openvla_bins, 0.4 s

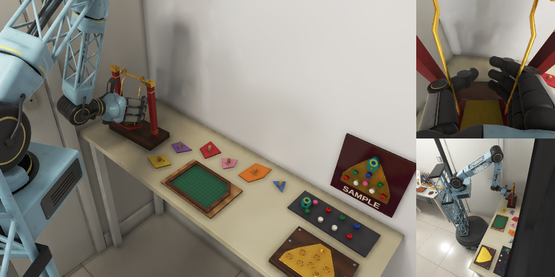R -265 -129 1369, 58 -13 81, 78 39 -49, 20, tips 0 -27 172, 30 16 174, 0 16 175, -30 16 175. Camera 1635, 1 -79 -61

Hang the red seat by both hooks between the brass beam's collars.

127 135 131 130 128 127 8 128 128 128 128 128 128 128 128 128 128 128 128
